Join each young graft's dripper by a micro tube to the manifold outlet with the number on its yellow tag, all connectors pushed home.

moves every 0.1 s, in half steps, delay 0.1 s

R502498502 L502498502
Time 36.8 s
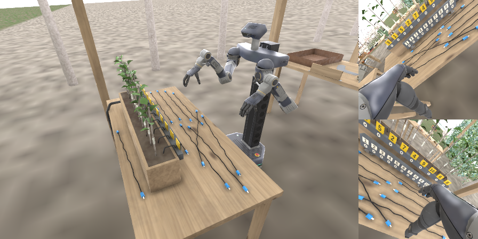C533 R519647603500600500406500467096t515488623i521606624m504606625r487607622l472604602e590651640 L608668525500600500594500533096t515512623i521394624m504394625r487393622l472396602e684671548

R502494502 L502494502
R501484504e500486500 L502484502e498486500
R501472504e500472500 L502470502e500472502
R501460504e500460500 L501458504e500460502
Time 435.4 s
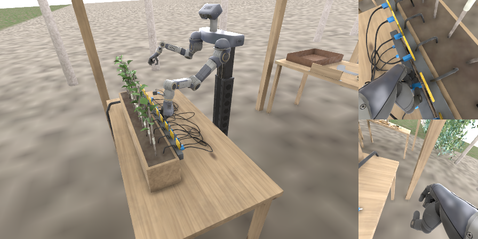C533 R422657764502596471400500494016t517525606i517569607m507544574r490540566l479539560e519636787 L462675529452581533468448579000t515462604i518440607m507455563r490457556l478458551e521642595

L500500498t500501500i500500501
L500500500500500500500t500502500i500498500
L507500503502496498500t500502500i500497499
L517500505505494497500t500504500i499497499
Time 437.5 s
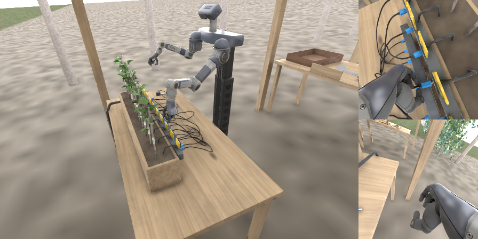C533 R422657764502596471400500494016t517525606i517569607m507544574r490540566l479539560e520636787 L468675531452581533457445572000t517465606i519443608m506457574r490460566l479461560e522644596

Lt501493496i501509495m500500497r500499498l500499498
Lt500499499i500502499m500500499r500499500l500499500
L498500498t501494497i501506497m500500497r500500498l500499498
L495498495t501492497i501507497m500500497r500500497l501500497
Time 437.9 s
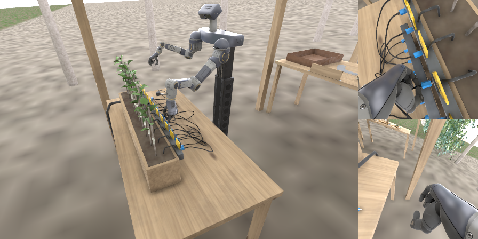C533 R422657764502596471400500494016t517525606i517569607m507544574r490540566l479539560e520636787 L468675531452581533457445572000t518463605i519445607m506457573r490459565l478461559e522644596

L493496495t501493497i501507497l501500497
L487494493500500502500t501494498i501506498m500500497r500500497l501499498
L483492493t502496498i501505498m500500497r500500497l501500498
L479490492t503497499i501503499m500500497l500500498
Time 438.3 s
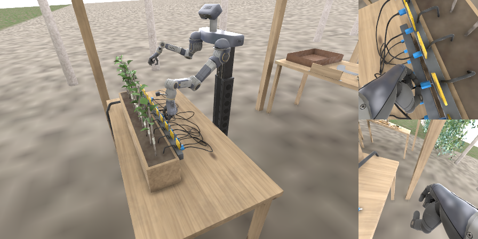C533 R422657764502596471400500494016t517525606i517569607m507544574r490540566l479539560e519636787 L466675530452581534457445572000t515463606i519446608m506456568r490459561l479460556e521642595

L479492492t503497499m500500497r500500497l500500498
L475490491t502498499i500503499m500499498r500499498
L473490491m500499500r500499500
L473492491t502499500i500503499m500500502r500499502l500500501
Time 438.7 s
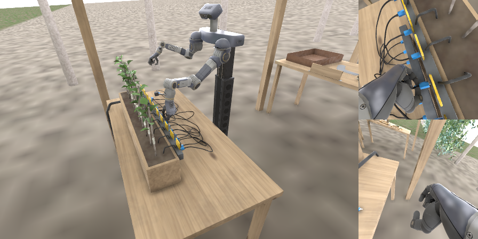C533 R422657764502596471400500494016t517525606i517569607m507544574r490540566l479539560e519636787 L465674530453581534456445571000t516462606i518444609m506456566r490459559l479460554e520639594

Lm500501503l500500502
L479496492t502500500m500501503r500500503
Lm500500503l500500502
hold
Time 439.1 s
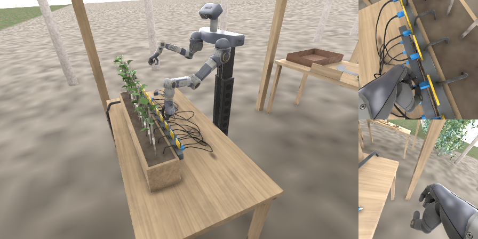C533 R423657764502596471400500494016t517525606i517569607m507544574r490540566l479539560e519636787 L465674530453582534456445571000t516462605i518444608m506457569r490459562l478460556e520639593

Lm500500502r500501501
Lr500501501l501501501
L481496492i501503499
L491498496t501503501i500499499m500500502r500500501l500500501
L504498499t501509501i499493499r500500502l500500502
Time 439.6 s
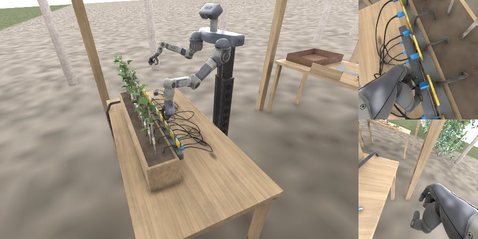C533 R422657764502596471400500494016t517525606i517569607m507544574r490540566l479539560e519636787 L465674530452581533457445572000t516462605i518443608m506457571r491460563l479461557e520640594

L515486497500504502500t501512502i499489500m500500502
L527472495500506502500t501512502i499489500m500500502r500500502
L544460502497510504500t500506500i499494500l500500501
L554458517493514503500
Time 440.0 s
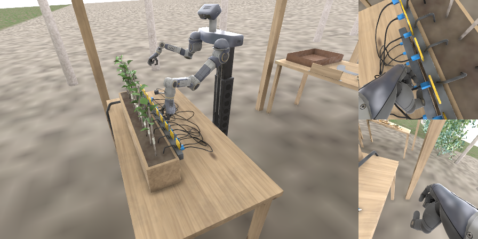C533 R421658764502596471400500494016t517525606i517569607m507544574r490540566l479539560e520636787 L468670529452581534460445573014t517474607i517433608m506457573r491460565l479461559e521642595

L542464535491520504500m500499501
L524476554491524504500
L503488570491526504500
L486496583491528506500
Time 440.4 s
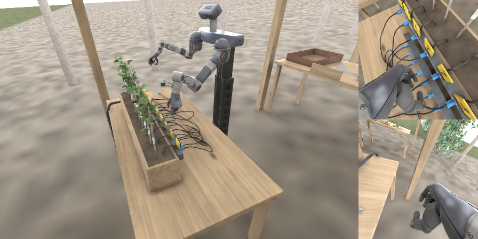C533 R422657764502596471400500494016t517525606i517569607m507544574r490540566l479539560e520636787 L475663540456582536476450583016t517475606i517432608m506456575r491460566l478461560e524650602

L476502593491528506500
L469504596491526506500
L467504597491526504500
L467504597491528504500
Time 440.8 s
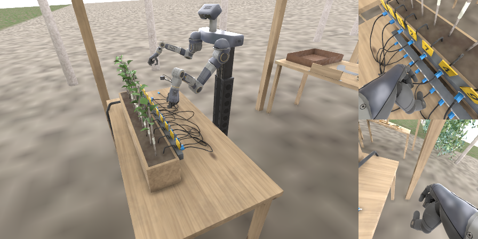C533 R422657764502596471400500494016t517525606i517569607m507544574r490540566l479539560e520636787 L469664562460583538496457590016t517475606i517432608m506456575r491460566l478461560e528658614

L467506597493528507500
L467506597493526507500
L467504596491526506500
L467504596491526506500
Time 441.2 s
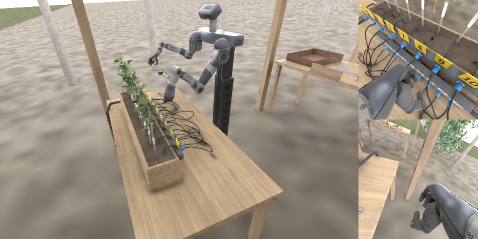C533 R422657764502596471400500494016t517525606i517569607m507544574r490540566l479539560e519636787 L462665581464584540514463592016t517475606i517432608m506456575r491460566l478461560e533662623

L467504597491526506500
L465504597491526506500
L467506597491526506500
L467506597491528506500
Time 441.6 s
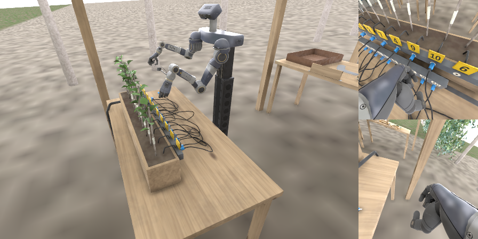C533 R422657764502596471400500494016t517525606i517569607m507544574r490540566l479539560e519636787 L453667606469586540536472589016t517475606i517432608m506456575r491460566l478461560e537665629

L467504597491528506500
L467504596491526506500
L467504597491526506500
L467504597491526506500
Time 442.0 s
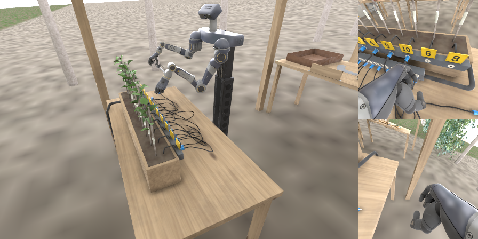C533 R422657764502596471400500494016t517525606i517569607m507544574r490540566l479539560e519636787 L445668628473588539555480581016t517475606i517432608m506456575r491460566l478461560e537665633

L467508596491526506500
L468516592491526506500
L471528586491526506500
L474540581490528508500
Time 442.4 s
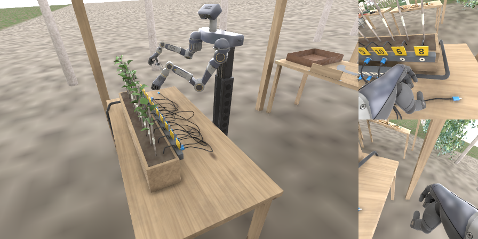C533 R422658764502596471400500494016t517525606i517569607m507544574r490540566l479539560e519636787 L439671646477590537569488572016t517475606i517432608m506456575r491460566l478461560e536663637

L475556575490528508500
L476566569493526507500
L480570559493522505500
L485568548493518505500
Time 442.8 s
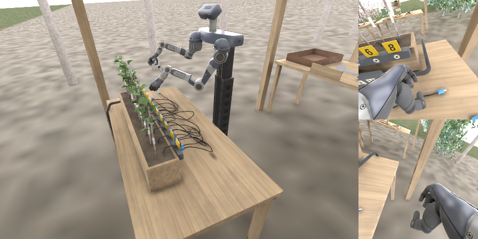C533 R422657764502596471400500494016t517525606i517569607m507544574r490540566l479539560e520636787 L432686664481592535583497555016t517475606i517432608m506456575r491460566l478461560e537664638

L489564535495514505500
L494556521497510504500
L500540510
L502524500
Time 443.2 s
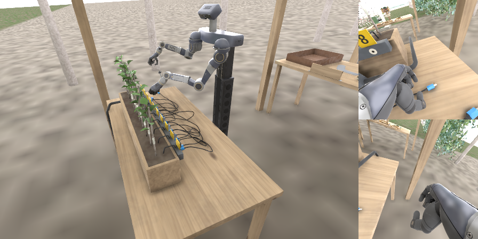C533 R422657764502596471400500494016t517525606i517569607m507544574r490540566l479539560e520636787 L430698670481592534587500548016t517475606i517432608m506456575r491460566l478461560e537664639

L502512498
hold
hold
hold
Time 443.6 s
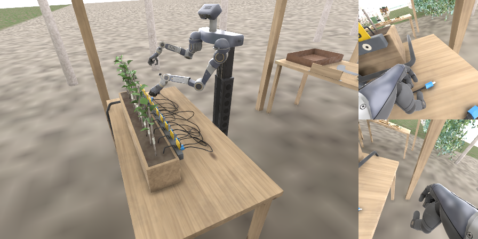C533 R422657764502596471400500494016t517525606i517569607m507544574r490540566l479539560e520636787 L430700670481592534587500549016t517475606i517432608m506456575r491460566l478461560e538664639

hold
hold
L503496496
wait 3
L483526515500496500500
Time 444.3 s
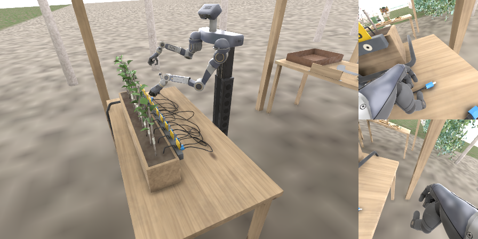C533 R422657764502596471400500494016t517525606i517569607m507544574r490540566l479539560e520636787 L430700669481592534587500549016t517475606i517432608m506456575r491460566l478461560e538664638

L464550528500492500500
L466552526500492500500
L480544517500494502500
L493536507
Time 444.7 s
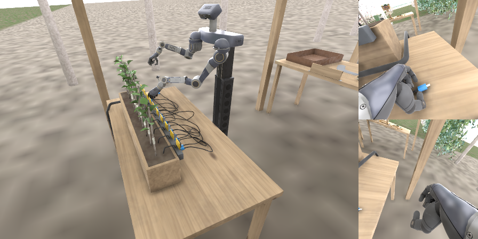C533 R421658764502596471400500494016t517525606i517569607m507544574r490540566l479539560e519636787 L423711674480592533585500553016t517475606i517432608m506456575r491460566l478461560e530658642

L502526500
L504512499
hold
hold
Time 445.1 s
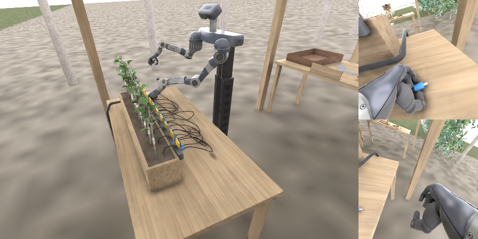C533 R422657764502596471400500494016t517525606i517569607m507544574r490540566l479539560e520636787 L423713675479592533585501553015t517474606i517432607m506456575r491460566l478461560e530657643

hold
L502502498t500497501i500504500
L502500498t500496501
Li500505501
Lt500497500i500505500
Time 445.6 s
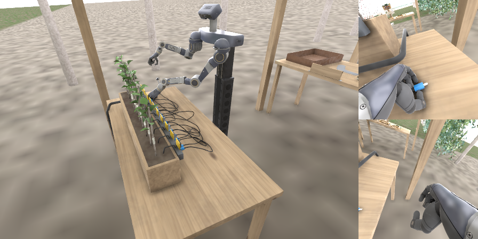C533 R422658764502596471400500494016t517525606i517569607m507544574r490540566l479539560e519636787 L423713675479592533585500553011t518472606i517435608m506456575r491460566l478461560e530657643

L505500497t500497500i501505500
Li501505500
Lt500497500i501505500
L502498498t499497500i500505500
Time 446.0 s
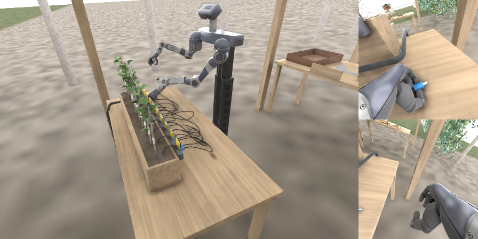C533 R422657764502596471400500494016t517525606i517569607m507544574r490540566l479539560e520636787 L423713675479592533585500553005t518469606i519441608m507456575r491460566l478461560e530658643

L504490499500498500500t500501500i500501500
L506480499502494498500t500496498i501505497m500500498r499500499l500500499
L510466502506488499500t501491495i502509494m500500497r500500497l501500497
L513456505509480498500t501493497i501506496m500500497
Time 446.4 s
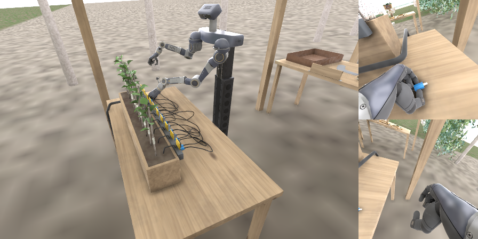C533 R422658764502596471400500494016t517525606i517569607m507544574r490540566l479539560e520636787 L424710675478592534582498558003t518467606i519443608m507456573r490460565l479461559e531658643

L518448503511474496500i501506497m500500497r500500497
L519444498511470494500i501507497m500500497r500500497l501500498
L518442489514468492500t500495498m500500497l500500498
L516438481513468494500t500494497i501509496m500500497r500500497l500500498
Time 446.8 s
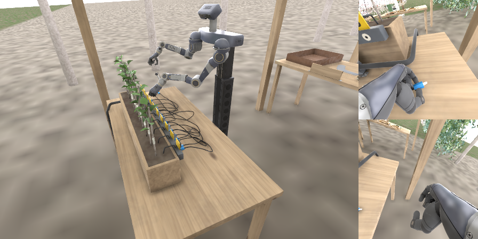C533 R422657764502596471400500494016t517525606i517569607m507544574r490540566l479539560e520636787 L427700675475590536569491572002t518467606i518442608m507456570r490460561l479461556e532658646

L516438470513468494500t500492496i502510494m500500497r500500497l500500498
L515436462513468494500t501491496i502511494m500500497l500499498
L514436458514468492500t501490495i502512493m500500497r500499498l500499498
L513436456514468492500t502488494i503513492m500500497l500499498e485484513
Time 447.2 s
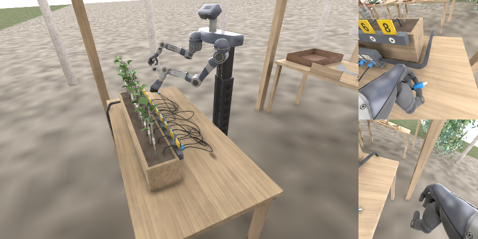C533 R422657764502596471400500494016t517525606i517569607m507544574r490540566l479539560e519636787 L430684667469587538546479586002t518466606i518442608m507456566r491460558l479460553e531657647

L513444452513466494500r499499498
L516454448513466494500t501489494m500499498r499499499l500499499
L518466440513468494500l500499499
L519478434513468494500
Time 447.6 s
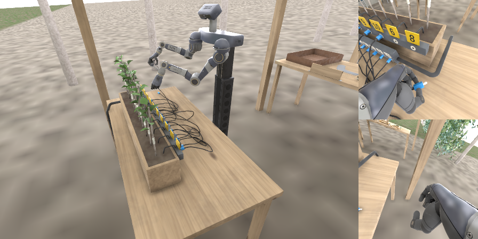C533 R422658764502596471400500494016t517525606i517569607m507544574r490540566l479539560e519636787 L432674655462584539522468592002t518466606i518442608m507455563r490459557l478459551e529655648

L522490429514468492500t501493497i502510495r500499499
L523498425514466492500t500496498i501506497
L523502425511466494500r500499499
L521502425511468494500i501507496
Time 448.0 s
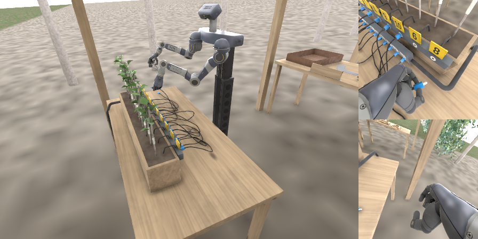C533 R422657764502596471400500494016t517525606i517569607m507544574r490540566l479539560e519636787 L436673641457582538500459591003t518466606i518442608m507455563r490458556l478458551e528656645

L520502427513468494500r500499500
L518502426513468494500
L511502433511472494500
L503504442509476496500
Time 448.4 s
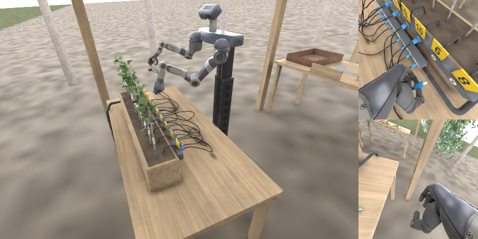C533 R422657764502596471400500494016t517525606i517569607m507544574r490540566l479539560e519636787 L439674624452581534475450583003t518466606i518442608m507455563r490457556l478458551e526655642

L491504451507482497500
L481504462505490497500
L481504474500494498500
L484502487
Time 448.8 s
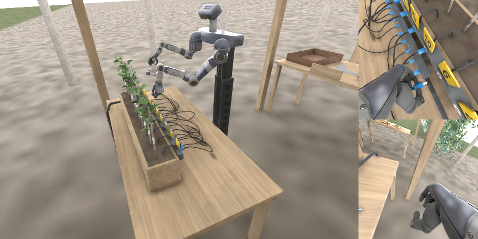C533 R422658764502596471400500494016t517525606i517569607m507544574r490540566l479539560e520636787 L435675615451581532465448578003t518466606i518442608m507455563r490457556l478458551e521651638

L493500495
hold
hold
hold
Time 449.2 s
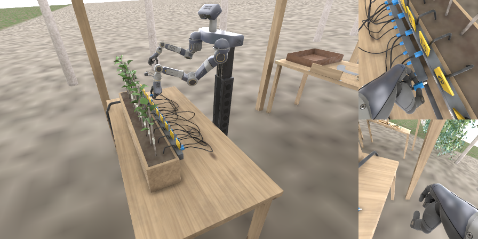C533 R422657764502596471400500494016t517525606i517569607m507544574r490540566l479539560e520636787 L434675614450581532465448578003t518466606i518442608m507455563r490457556l478458551e520650638

hold
L502500500
hold
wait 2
L491498494497508504500
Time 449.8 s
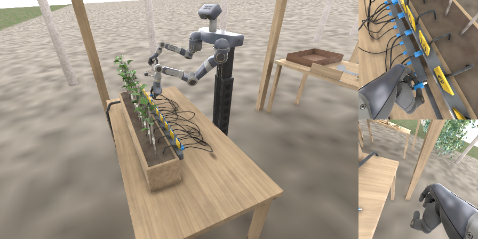C533 R422657764502596471400500494016t517525606i517569607m507544574r490540566l479539560e520636787 L434675615450581532465448578003t518466606i518442608m507455563r490457556l478458551e520650638

L480498490495514505500
L478498490497510504500
L483498491
L487498491
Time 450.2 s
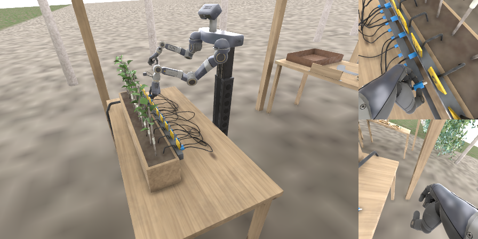C533 R422657764502596471400500494016t517525606i517569607m507544574r490540566l479539560e520636787 L430675613451580534472449581003t518466606i518442608m507455563r490457556l478458551e518648636

L491498494
L493498495
L493496495
L493496497t501495498i502509495
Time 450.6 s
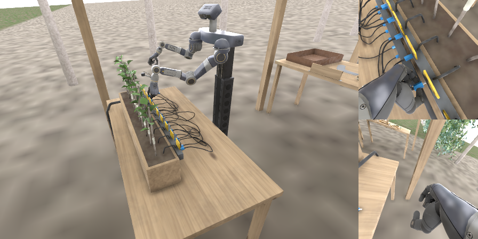C533 R422657764502596471400500494016t517525606i517569607m507544574r490540566l479539560e520636787 L428675612451581534472449581003t517466606i518442608m507455563r490457556l478458551e517647635

Lt501494497i502510494
L496498497t501492497i502511494
Lt502491496i503512493
Lt502486493i503516490
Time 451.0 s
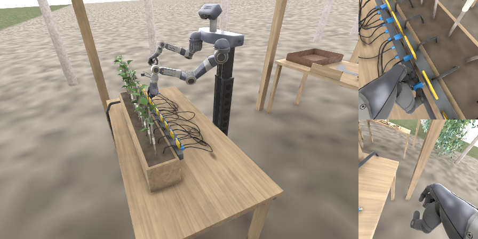C533 R422657764502596471400500494016t517525606i517569607m507544574r490540566l479539560e519636787 L427675612451580533472449581002t517466606i519442608m507455563r490457556l478458551e517646635

Lt504476485i505525481m500500501r500500501l500500501
L496494499t505470478i503529473
L494492501
L490492500t506470477i507530473m500500499r500500499l501500499
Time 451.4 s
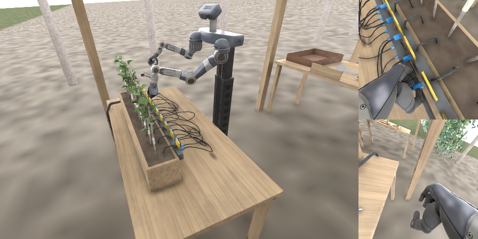C533 R422657764502596471400500494016t517525606i517569607m507544574r490540566l479539560e519636787 L426675612451581534472449581001t516464605i519442607m507455564r490457557l478458552e516646635

L488492498t507471479
L487492495
L487492493t507473481
hold
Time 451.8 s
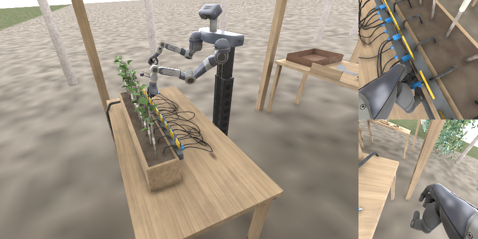C533 R422657764502596471400500494016t517525606i517569607m507544574r490540566l479539560e519636787 L426675612451581534471449581000t516462604i518440607m507455563r490457556l479458551e515644635

hold
L496496497t505479486i506528481
L500498498t502493496i502511495
L500498500t500501500i500500501
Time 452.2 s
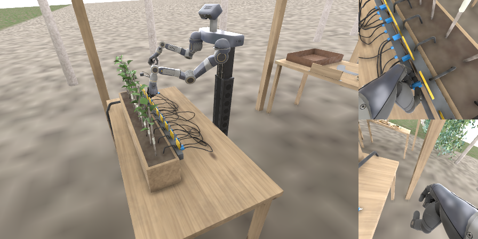C533 R422657764502596471400500494016t517525606i517569607m507544574r490540566l479539560e519636787 L426675612451580533471449581000t516463604i518440607m507455563r490457556l479458551e516645635

L502498500t500502500i500498500
L507498503502496498500t500502500i500497500
L517498505505490495500t500503501i499497499
L523498507507488493500t500503501i499497499
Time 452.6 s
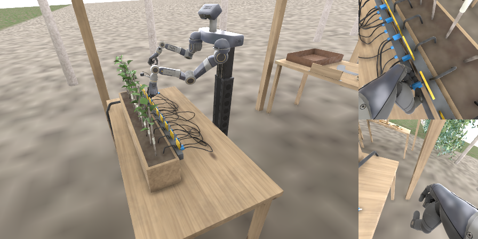C533 R421658764502596471400500494016t517525606i517569607m507544574r490540566l479539560e519636787 L426675612451580533469448580004t516465604i518437608m507455563r490457556l479458551e516645636

L524498505507488495500t500502500
L524498505507488495500t501503500i500499500m500501504r500500503l500500502
L522498504507488495500i500501500m500501506r500501504l500501503
L514498503505492497500t501503501m500500507r500502507l501502506
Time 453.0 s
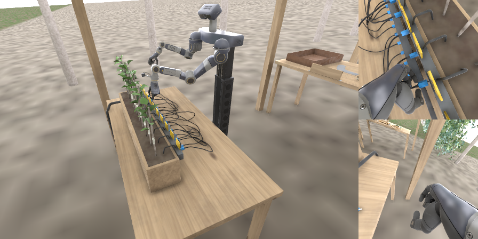C533 R422657764502596471400500494016t517525606i517569607m507544574r490540566l479539560e520636787 L431675614451581533460446574008t516469605i517434607m507456564r490457557l478458552e516646637

Lt501502501m500500506l500501503
Li500500501m500500505r500500504
Lm500501504r500500502l500500502
Lt501496500i501504500r500501503l501501504
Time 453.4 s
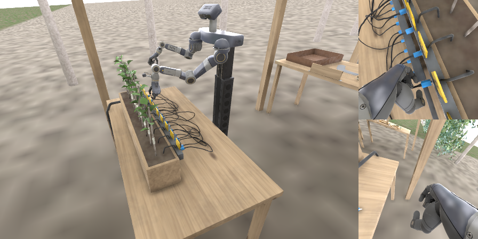C533 R422658764502596471400500494016t517525606i517569607m507544574r490540566l479539560e520636787 L432675614451581532457445572010t517471606i518435608m507456573r490459564l478460556e516646637

Li501505500
Lt500496500i500505500
Lt500497500i500505500
hold
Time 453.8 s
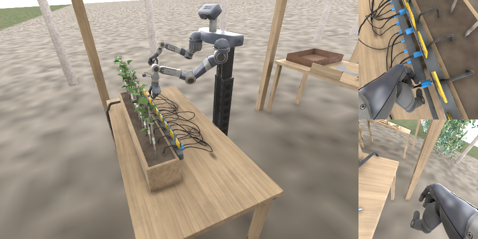C533 R422657764502596471400500494016t517525606i517569607m507544574r490540566l479539560e520636787 L432675614451581533457445572003t517467606i518441608m507457574r490460566l479461559e516646637

Lt500498500
L504500499t500498500
Lt500498500
Lt500500499i500503499
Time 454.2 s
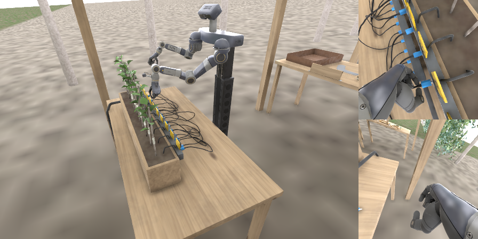C533 R422657764502596471400500494016t517525606i517569607m507544574r490540566l479539560e520636787 L432675614451581533457445572000t517464606i518443608m507457574r490460566l479461559e517646637

Lt501493496i502509495m500500498r500499498l500500498
L502498498t500499499i500502499m499500500r500499500l499500500
L498498498t501493497i501506497m500500498r500500498l500500498
L494498497t501492496i501507496m500500497r500500497l501500497
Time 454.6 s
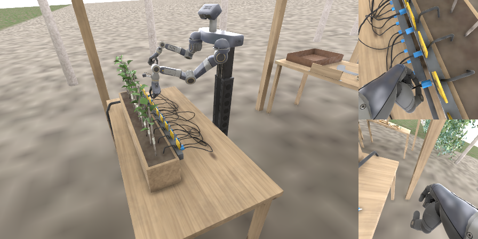C533 R422657764502596471400500494016t517525606i517569607m507544574r490540566l479539560e520636787 L432675614451581533457445572000t518463605i519445607m506457573r490459565l478461559e516646637

L493496495t501492497l501499497
L489492494t501494497i501506497m500500497r500500497l501499497
L483490491t502495498i501505498m500500497r500500497l500500498
L482490488t502497499i500504499m500500497l500500498
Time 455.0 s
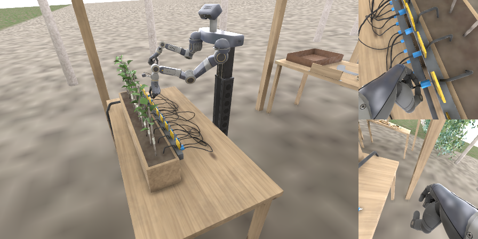C533 R422657764502596471400500494016t517525606i517569607m507544574r490540566l479539560e519636787 L431674614451581533457445572000t515462605i519445607m507457569r490460561l479460555e515644636

L480492488t503498500i501503499m500500497r500500497l500500498
L476490487m500500497l500499498
L478492488t501499500i500503499m500499498r499499499l500499499
L480492488t501500500m500499501l500499501
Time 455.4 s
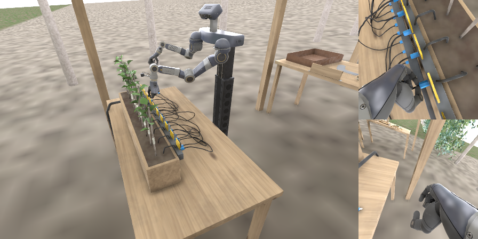C533 R422657764502596471400500494016t517525606i517569607m507544574r490540566l479539560e519636787 L429674613452581533457446572000t516461605i519443608m507457565r491460559l479460553e513641635

Lt501501501i500503499m500500503r500499502l500500502
Lm500500504l500501503
L480494490r500500503
Lm500500502
